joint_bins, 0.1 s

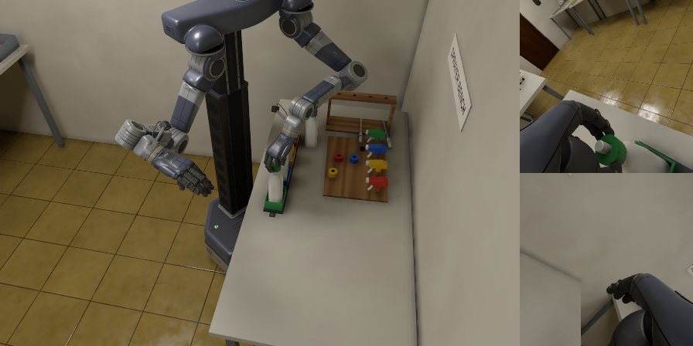R joints 87 42 -22 91 80 -99 -49, 382 -502 411, 39 15 -91, 85 31 42, 96, tips 15 -12 123, 21 106 124, 4 106 125, -13 107 122, -28 104 102. L joints 14 55 -95 96 58 -53 -4, 325 -123 212, -1 1 -100, -6 100 1, 32, tips 15 -24 124, 24 -71 125, 6 -71 125, -10 -42 56, -22 -42 51. Torso joints 700. Base. Camera 1171 -918 1331, -54 46 -71, 66 75 -3

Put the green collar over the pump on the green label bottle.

128 128 128 128 128 128 128 255 128 128 128 128 128 128 128 128 128 128 128 128 128 128 128 128 127 127 127 127 129 128 45 128 128 128 128 128 128 128 128 128 128 128 128 128 128 128 128 128 128 128
